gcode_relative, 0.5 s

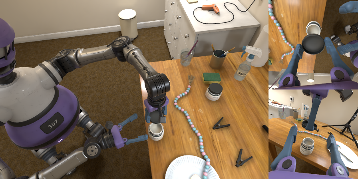R 573 234 922, 44 90 0, 90 -44 0, 92. L 597 318 930, -1 0 -100, -41 -91 0, 67. Camera 808 15 1599, -45 42 -79, 76 65 -9

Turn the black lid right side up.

T1 G91 G1 X31.6 Y62.9 Z-0.3
T2 G91 G1 X9.4 Y-11.7 Z0.5 A-0.3 B0.0 C-1.4 S55.4
